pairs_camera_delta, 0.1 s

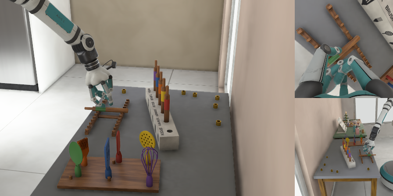R -162 12 1468, 34 88 34, -14 40 -90, 37, tips 0 -22 146, -20 7 92, 16 23 147, -17 23 147, 13 7 123. Base. Camera 669, 0 -91 -41

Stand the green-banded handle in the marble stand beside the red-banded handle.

position x=+0 y=+16 z=+8 rotation rx=+0.0 ry=+0.0 rz=+0.0 grip=+1 thumb thumb_x=+0 thumb_y=+0 thumb_z=+0 index index_x=+1 index_y=+0 index_z=+2 middle middle_x=+0 middle_y=+1 middle_z=+1 ring ring_x=+0 ring_y=+0 ring_z=-1 little little_x=+1 little_y=+1 little_z=-1 | base forward=+0 left=+0 turn_left=+0.0
